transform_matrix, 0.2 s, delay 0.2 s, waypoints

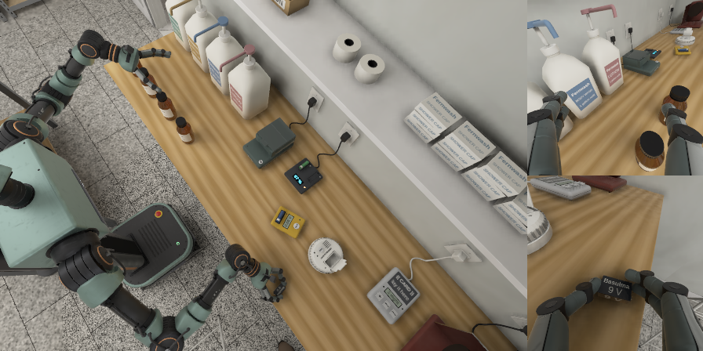R 461 -640 22, 23 -78 -57, -90 -40 19, 37, tips 0 -27 145, 12 21 145, -12 32 147. L 579 270 236, 67 -60 -44, -73 -65 -22, 126, tips 0 75 145, 12 -74 147, -12 -74 147. Camera 418 -502 1054, 25 23 -94, 79 -61 6
right matrix: 0.378 -0.896 0.234 0.461 -0.471 -0.403 -0.785 -0.640 0.797 0.186 -0.574 0.022; gripper: 0.037; thumb: 0.000 -0.027 0.145; index: 0.012 0.021 0.145; middle: -0.012 0.032 0.147
left matrix: 0.151 -0.729 0.668 0.579 -0.468 -0.648 -0.601 0.270 0.871 -0.222 -0.438 0.236; gripper: 0.126; thumb: 0.000 0.075 0.145; index: 0.012 -0.074 0.147; middle: -0.012 -0.074 0.147

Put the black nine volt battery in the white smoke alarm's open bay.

right matrix: 0.381 -0.893 0.241 0.469 -0.468 -0.411 -0.782 -0.646 0.798 0.185 -0.574 0.042; gripper: 0.022; thumb: 0.000 -0.019 0.143; index: 0.012 0.019 0.145; middle: -0.012 0.017 0.144
left matrix: 0.153 -0.730 0.667 0.579 -0.467 -0.648 -0.602 0.271 0.871 -0.220 -0.440 0.235
